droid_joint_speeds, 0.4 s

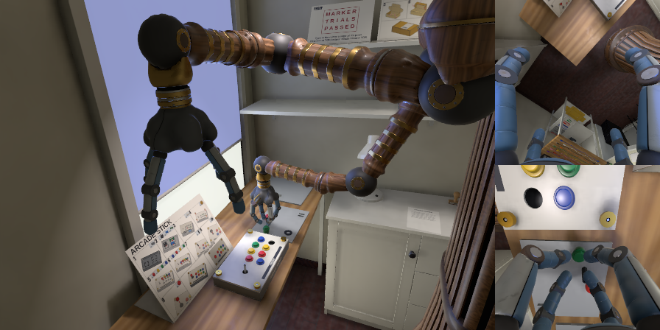R joints -37 25 45 77 -17 -95 36, 687 -174 937, -1 0 -100, 73 -69 -1, 36, tips 0 -28 179, 28 0 179, 0 28 179, -28 0 179. L joints -27 98 80 118 -102 -95 -2, 526 487 1449, 0 0 -100, 0 -100 0, 195, tips 0 110 179, 110 0 179, 0 -110 179, -110 0 179. Torso joints 643. Base. Camera 173 873 1722, 45 -80 -39, -88 -46 -7

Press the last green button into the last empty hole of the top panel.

[0.03, 0.00, 0.01, -0.10, 0.01, 0.09, 0.01, 0.81, 0.000, 0.000, 0.000, 0.000, 0.000, 0.000, 0.000, 0.000, 0.000, 0.000, 0.000, 0.000, 0.00, 0.00, 0.00, 0.00, 0.00, 0.00, 0.00, 0.00, 0.000, 0.000, 0.000, 0.000, 0.000, 0.000, 0.000, 0.000, 0.000, 0.000, 0.000, 0.000, 0.000, 0.000, 0.000, 0.000]
